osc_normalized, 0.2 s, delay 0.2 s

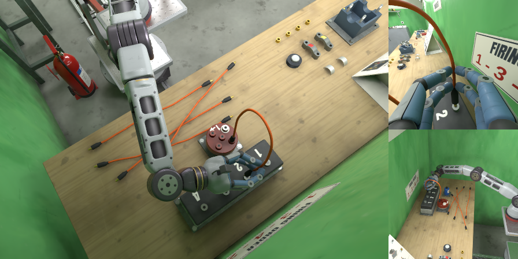R 1112 -41 215, 35 89 -30, 93 -37 -1, 3, tips 19 -8 146, 18 11 147, -18 11 147, -18 -7 146. Base. Camera 1145 -248 926, -29 18 -94, 56 83 -2

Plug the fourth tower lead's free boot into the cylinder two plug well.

[0.003, 0.010, -0.009, 0.001, -0.006, 0.001, 1.00, 0.000, 0.000, 0.000, 0.000, 0.000, 0.000, 0.000, 0.000, 0.000, 0.000, 0.000, 0.000, 0.000, 0.000, 0.000]
